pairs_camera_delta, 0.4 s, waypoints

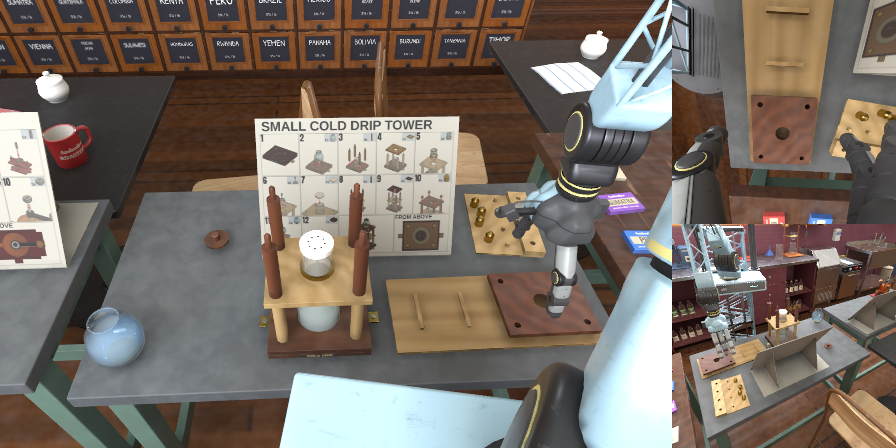R 361 73 807, -2 71 71, -5 -71 70, 152, tips 0 -89 176, 30 125 157, 0 88 178, -30 125 157. Camera 765, 1 -70 -71

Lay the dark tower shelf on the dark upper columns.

position x=+50 y=+59 z=+54 rotation rx=+0.1 ry=+0.3 rz=-0.2 thumb thumb_x=+0 thumb_y=-2 thumb_z=+0 index index_x=+0 index_y=+0 index_z=+0 middle middle_x=+0 middle_y=+0 middle_z=+0 ring ring_x=+0 ring_y=+0 ring_z=+0
